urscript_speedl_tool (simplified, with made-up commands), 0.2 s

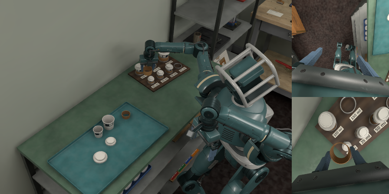R 41 1294 1684, -4 98 21, 98 0 20, 60. L 242 994 806, 0 100 0, -44 0 90, 110. Base. Camera 1422, 2 67 74, 100 -2 0

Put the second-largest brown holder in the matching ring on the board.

right: speedl(in_tool([0.208, 0.084, 0.048, 0.00, 0.00, 0.00]), a=5)
right: rq_move(116)
left: speedl(in_tool([0.000, 0.000, 0.000, 0.00, 0.00, 0.00]), a=5)
left: rq_move(0)
set_base([0.000, 0.000, 0.00])
